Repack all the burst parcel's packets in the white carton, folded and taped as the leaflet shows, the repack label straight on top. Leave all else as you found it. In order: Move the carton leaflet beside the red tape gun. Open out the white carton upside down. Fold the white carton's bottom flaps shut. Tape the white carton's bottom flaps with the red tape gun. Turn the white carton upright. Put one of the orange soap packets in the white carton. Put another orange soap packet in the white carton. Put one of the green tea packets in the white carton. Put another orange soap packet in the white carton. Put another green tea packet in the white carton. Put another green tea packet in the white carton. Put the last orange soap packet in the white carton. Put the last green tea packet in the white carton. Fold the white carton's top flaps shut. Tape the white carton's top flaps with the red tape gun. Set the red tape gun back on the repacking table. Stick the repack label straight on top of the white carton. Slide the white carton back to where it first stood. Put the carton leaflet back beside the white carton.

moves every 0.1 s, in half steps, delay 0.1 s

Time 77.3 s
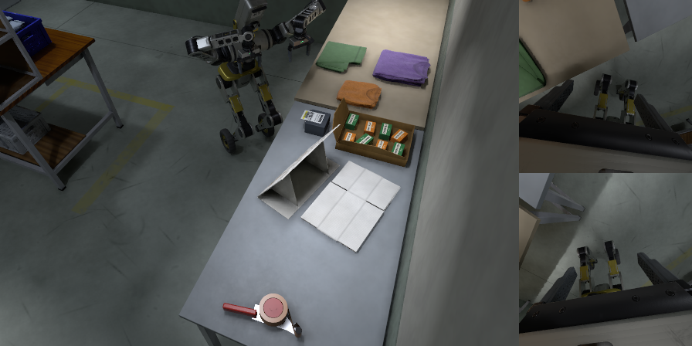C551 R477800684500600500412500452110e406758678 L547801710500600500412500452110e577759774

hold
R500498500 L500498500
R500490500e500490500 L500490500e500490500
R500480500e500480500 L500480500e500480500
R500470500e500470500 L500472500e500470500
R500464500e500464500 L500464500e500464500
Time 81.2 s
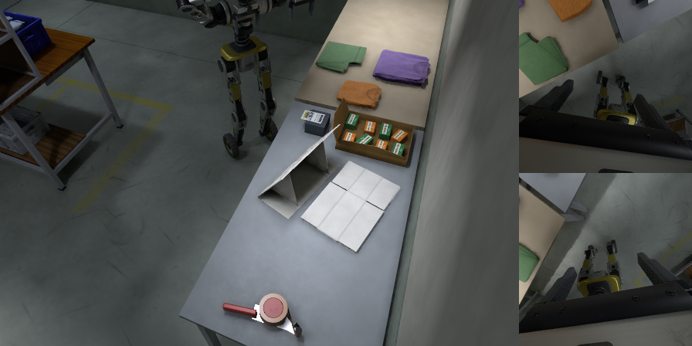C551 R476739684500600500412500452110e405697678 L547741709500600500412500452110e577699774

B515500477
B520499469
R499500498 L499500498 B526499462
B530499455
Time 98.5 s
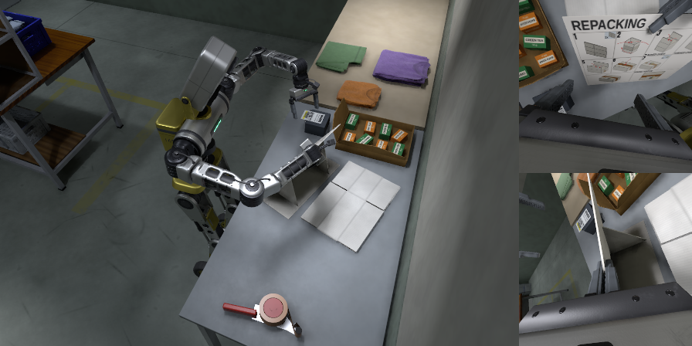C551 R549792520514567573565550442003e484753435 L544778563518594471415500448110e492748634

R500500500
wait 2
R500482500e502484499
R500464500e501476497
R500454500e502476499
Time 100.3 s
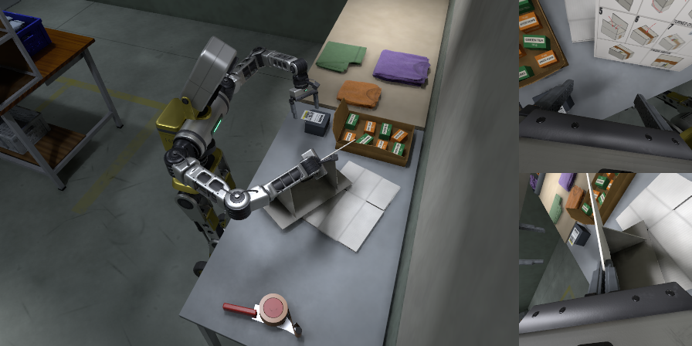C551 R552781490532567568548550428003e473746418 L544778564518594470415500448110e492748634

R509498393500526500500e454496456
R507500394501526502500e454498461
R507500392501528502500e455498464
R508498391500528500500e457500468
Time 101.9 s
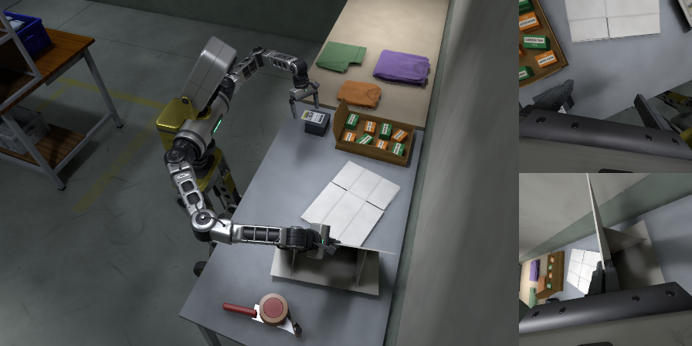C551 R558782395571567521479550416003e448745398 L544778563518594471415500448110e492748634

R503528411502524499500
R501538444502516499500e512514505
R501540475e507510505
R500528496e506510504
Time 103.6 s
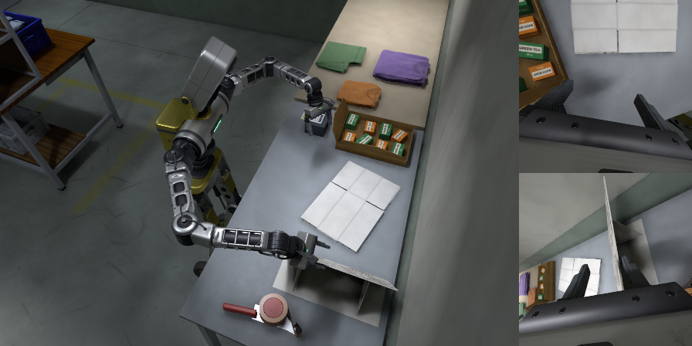C551 R544776386571570510471541413059e434742394 L563797552521593471420500440110e505756622

R498464626463468516507e527456513 L573574457498490496500
R496476627463468516500e538460519 L545546473498494496500
R497484629463466516506e548460525 L515516490
R497490629462466514500 L503502501
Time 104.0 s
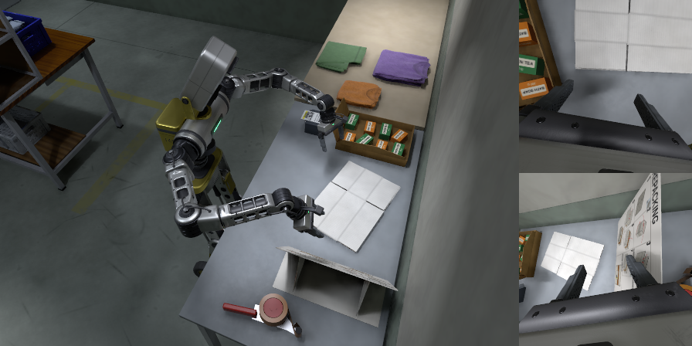C551 R544768413561579505490513401073e440732396 L577811543524593472424500435110e513763610

R497494629462466514507
R499500628463466516500
R499504628463468516507e577456565
R498510626462468514500e579456577
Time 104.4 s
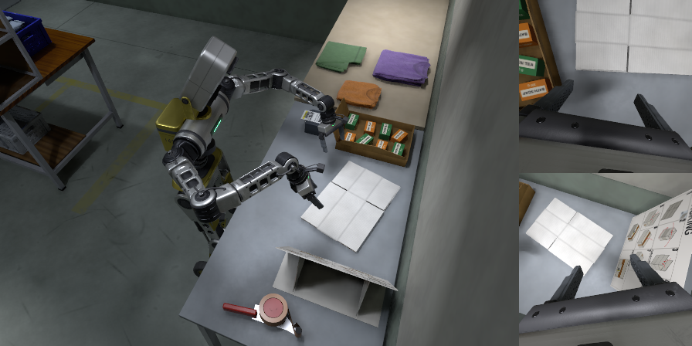C551 R543767444551586494519482403093e458722409 L577812543525593472424500435110e513763610

R499516623462468514506e577464587
R500536616464468513500
R501560609469470513504
R500582594472476512500
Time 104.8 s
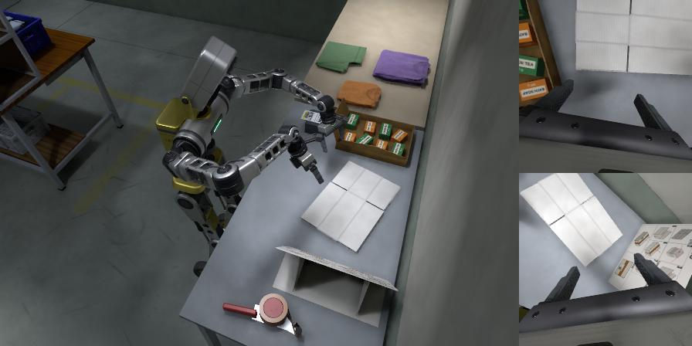C551 R543771467545587482540462417099e470717423 L577812543525593472424500435110e513763610

R500598580476480510504e557530583
R500606572479480508500e551542580
R501608569481480507503e545550581
R498610568481482507500e539556588
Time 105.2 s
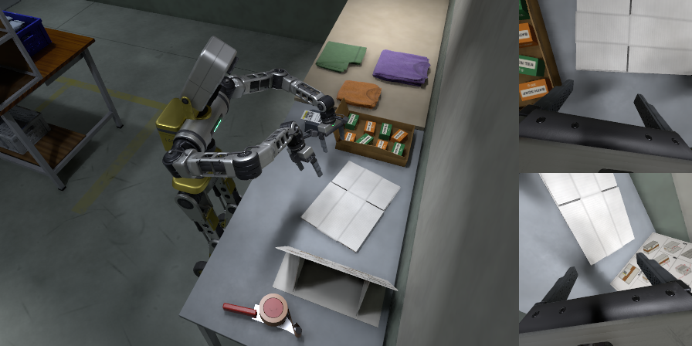C551 R543794488542586472558451435110e486726446 L577812543525593472424500435110e513763610

R498602563481484507500
R500562540488490504500
R500520513496496502500
hold
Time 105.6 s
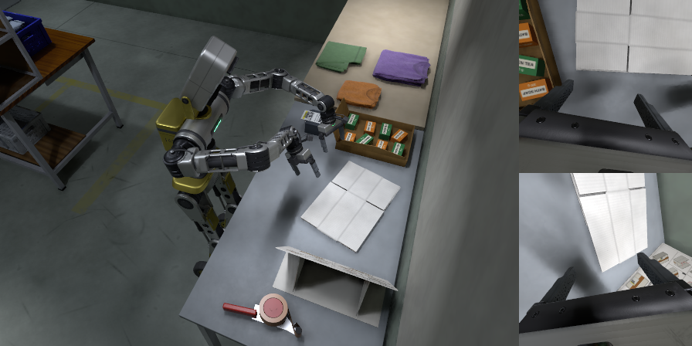C551 R543811498541585466566447447110e490735458 L577812543525593472424500435110e513763610

hold
R518522500494500492500 L526536480491500496497
R535544498488500484500e507542532 L555572462483500488493
R542556499486500480500e507568532 L566590454479500486500
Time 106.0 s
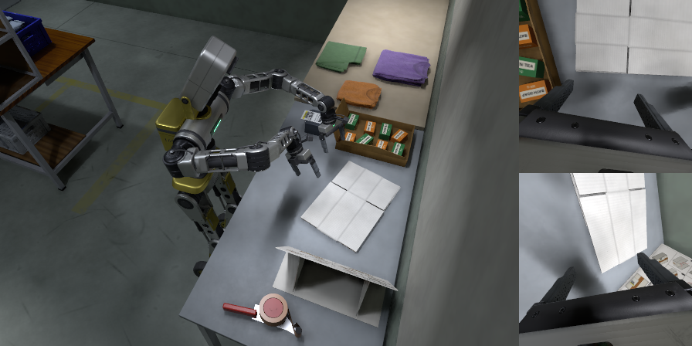C551 R544813498543583465565445448110e490736460 L579814541526592469424500435110e514765609

R541554497485500478500 L566586454479498484497
R538554497483500479500 L564584453479498484500
R538548499485498483500e492590524 L559578457481500485500
R522532500492500488500 L539550474488500490500
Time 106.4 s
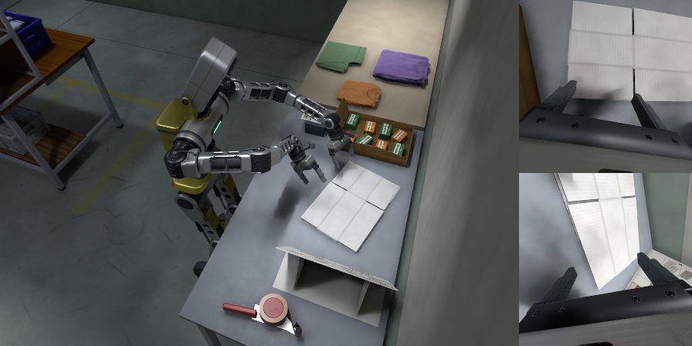C551 R553825498554571456555430455110e491750468 L593833531535583456425497434100e516776596

L513518491
L502500499
R498498501500498500500
R502500499
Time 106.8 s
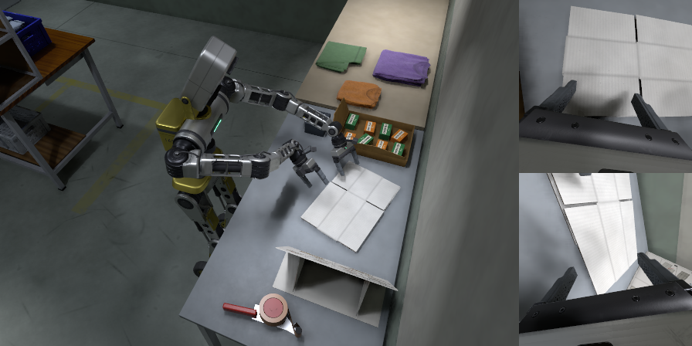C551 R556828498558567453552426458110e490758469 L598839528538579452424497435100e516779589

hold
hold
R519522484e494530496 L499518498
R536546469e487558497 L499536498
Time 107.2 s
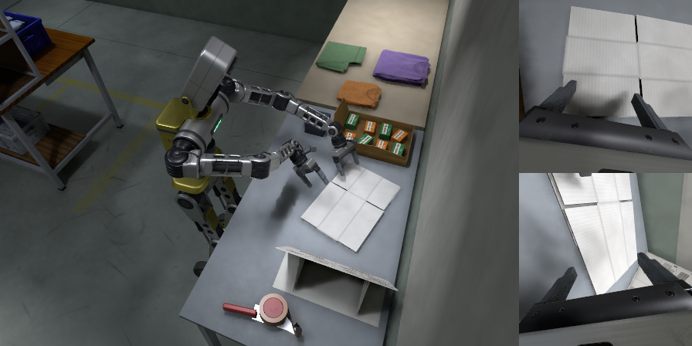C551 R556828498558567453552426458110e490758469 L598839528538579452424497435100e516779589

R534554465e486560503 L499544498
R522546478 L499538498
R513532489 L500530500
R505522497 L499522498
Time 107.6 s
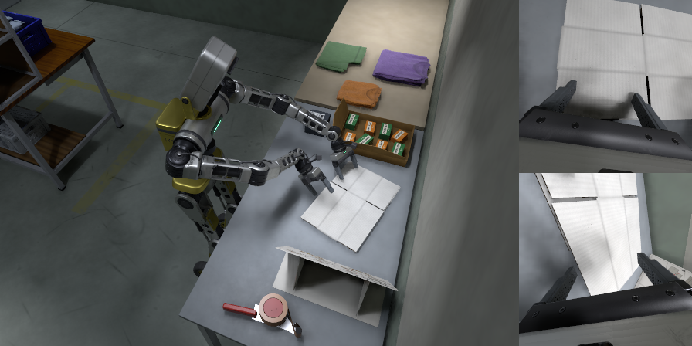C551 R563839492558567453552426458110e487770471 L598848528538579452424497435100e515783584

L498520501
R502510499
L498520501503500501500
hold
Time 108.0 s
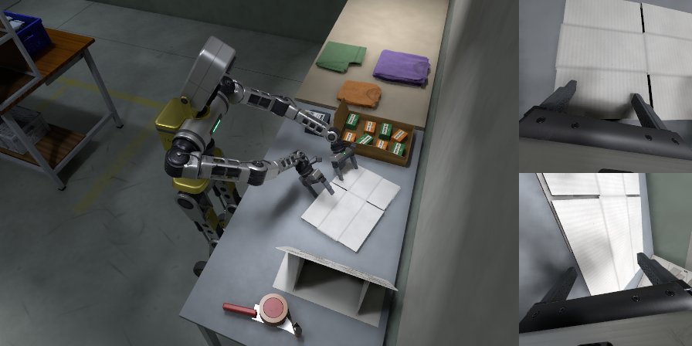C551 R563840491558567453552426458109e486771471 L598848527539578451424497435100e515783584

hold
R505506497
R509502496
R512500492
R516498488
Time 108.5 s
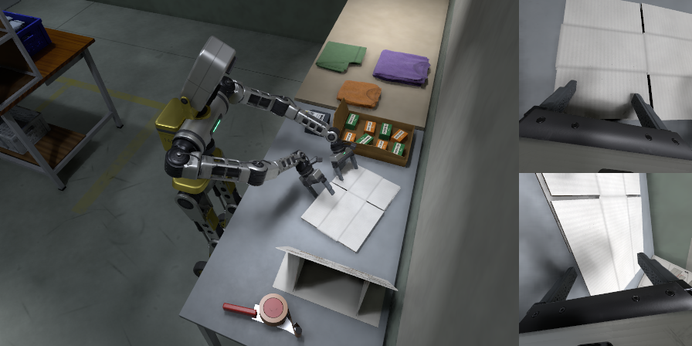C551 R563840491558567454552426458110e486771471 L598848527539578451424497435100e515783584

R513492491
R510482493500500500475
R510464493
R513450489499502498460
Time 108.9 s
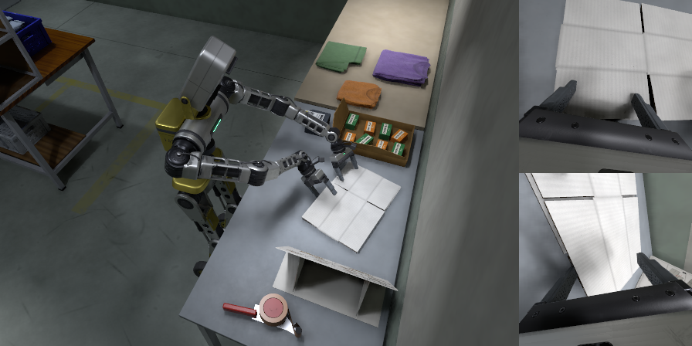C551 R565836489557568454553426458086e487768469 L599848527540577451425497434100e515783584

R526444480499502498478
R530454476
R512490492
R486530512
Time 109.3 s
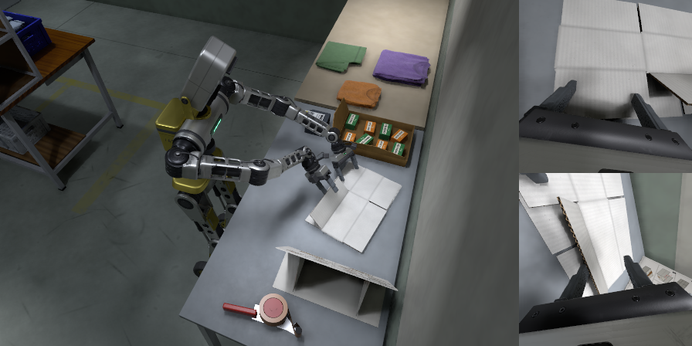C551 R568829487557568454552426457064e488765467 L599848527541577451425497434100e515783584

R478550518
R484550512
R502544499
R516536488
